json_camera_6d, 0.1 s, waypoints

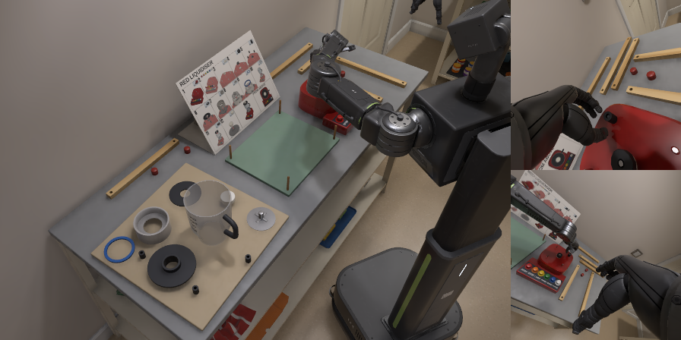R 555 -502 1474, 1 67 74, -69 -53 49, 81, tips 13 -10 103, 18 89 104, 3 90 105, -11 90 102, -24 88 86. L 262 -404 1798, 1 67 74, 37 69 -63, 25, tips 12 -21 104, 21 -58 105, 6 -58 105, -8 -34 55, -18 -33 49. Base. Camera 2051, -1 -67 -74
{"right": {"position": [0.555, -0.502, 1.474], "rotation": [-0.721, 0.520, -0.458, -0.693, -0.528, 0.491], "gripper": 0.081, "thumb": [0.013, -0.010, 0.103], "index": [0.018, 0.089, 0.104], "middle": [0.003, 0.090, 0.105], "ring": [-0.011, 0.090, 0.102], "little": [-0.024, 0.088, 0.086]}, "left": {"position": [0.262, -0.404, 1.798], "rotation": [0.929, -0.283, 0.238, 0.369, 0.686, -0.627], "gripper": 0.025, "thumb": [0.012, -0.021, 0.104], "index": [0.021, -0.058, 0.105], "middle": [0.006, -0.058, 0.105], "ring": [-0.008, -0.034, 0.055], "little": [-0.018, -0.033, 0.049]}, "base": [0.000, 0.000, 0.000]}

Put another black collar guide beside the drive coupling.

{"right": {"position": [0.554, -0.501, 1.474], "rotation": [-0.723, 0.516, -0.460, -0.691, -0.530, 0.492], "gripper": 0.081, "thumb": [0.013, -0.010, 0.103], "index": [0.018, 0.089, 0.104], "middle": [0.003, 0.090, 0.105], "ring": [-0.011, 0.090, 0.102], "little": [-0.024, 0.088, 0.086]}, "left": {"position": [0.202, -0.350, 1.724], "rotation": [0.890, -0.343, 0.300, 0.456, 0.653, -0.605], "gripper": 0.024, "thumb": [0.012, -0.021, 0.104], "index": [0.020, -0.059, 0.105], "middle": [0.006, -0.057, 0.105], "ring": [-0.008, -0.034, 0.054], "little": [-0.018, -0.033, 0.050]}, "base": [0.000, 0.000, -0.001]}
